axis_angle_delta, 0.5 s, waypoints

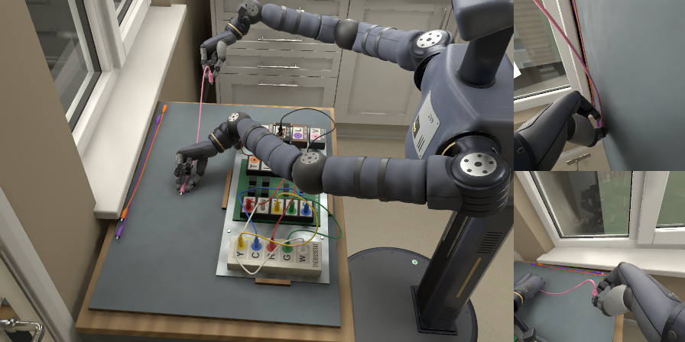R 668 -320 149, 1 70 -71, 100 -1 0, 0, tips 14 39 124, 15 59 127, 6 45 63, -10 43 56, -22 42 50. L 702 25 23, 21 82 -53, -97 24 0, 1, tips 15 -36 124, 16 -58 126, 7 -45 63, -10 -42 56, -22 -42 51. Base. Camera 445 889 977, 5 -70 -71, -100 -8 1

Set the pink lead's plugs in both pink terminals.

right position: 0.1 0.0 -0.1; rotation: 0.09 1.00 0.00 0.1; thumb: 0.1 1.1 -0.4; index: 0.2 -1.3 -0.4; middle: 0.0 0.0 0.0; ring: 0.0 0.0 0.0; little: 0.0 0.0 0.0
left position: 0.0 0.0 1.4; rotation: -0.42 0.89 -0.15 0.6; gripper: 0.0; thumb: 0.2 -1.6 -0.6; index: 0.3 1.5 -0.5; middle: 0.0 0.0 0.0; ring: 0.0 -0.1 -0.1; little: 0.1 0.0 0.0
base: 0.0 0.0 0.0
